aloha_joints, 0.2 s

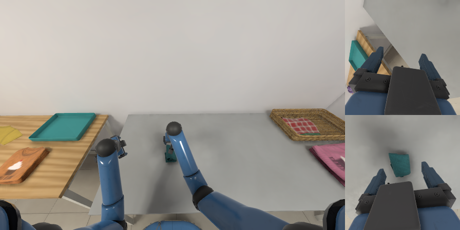R joints -27 24 103 -9 -110 23, 556 -8 960, 31 0 -95, 0 -100 0, 94. L joints 11 4 133 -3 -102 -72, 503 308 995, 55 15 -82, -70 -45 -55, 94. Torso joints 667. Base. Head 0 42. Camera 114 0 1600, 74 0 -67, 0 -100 0
[0.192, 0.069, 2.322, -0.045, -1.782, -1.265, 1.00, -0.473, 0.412, 1.794, -0.154, -1.918, 0.400, 1.00, 0.667, 0.000, 0.000, 0.000, -0.001, 0.733]

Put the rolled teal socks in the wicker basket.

[0.193, 0.068, 2.323, -0.045, -1.782, -1.265, 1.00, -0.487, 0.392, 1.789, -0.153, -1.903, 0.417, 1.00, 0.667, 0.000, 0.000, 0.000, -0.001, 0.733]
